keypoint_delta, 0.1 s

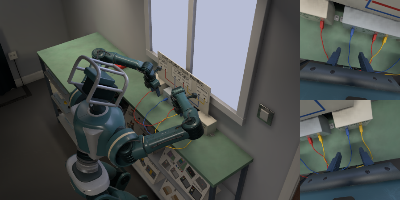R 157 1237 1338, 22 97 15, 57 0 -82, 55. L -7 1237 1578, 22 97 14, 56 -1 -83, 55. Base. Camera 1371, -2 64 77, 100 3 0

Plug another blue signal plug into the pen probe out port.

done
